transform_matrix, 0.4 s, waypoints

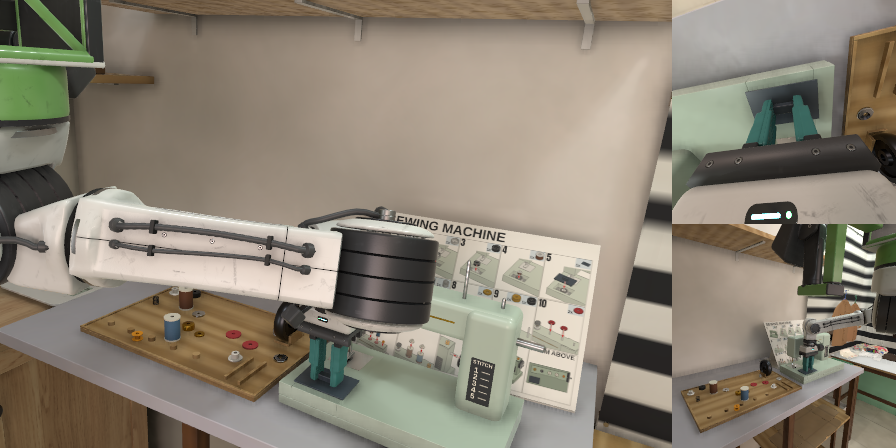R 759 -95 61, 0 0 -100, -12 99 0, 27. Base. Camera 126 -556 540, 78 57 -27, 60 -79 6
matrix: -0.992 -0.123 -0.003 0.759 -0.123 0.992 -0.003 -0.095 0.003 -0.003 -1.000 0.061; gripper: 0.027
base: 0.000 0.000 0.000

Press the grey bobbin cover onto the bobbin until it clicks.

matrix: -0.992 -0.129 0.001 0.759 -0.129 0.992 0.002 -0.095 -0.001 0.002 -1.000 0.049; gripper: 0.017
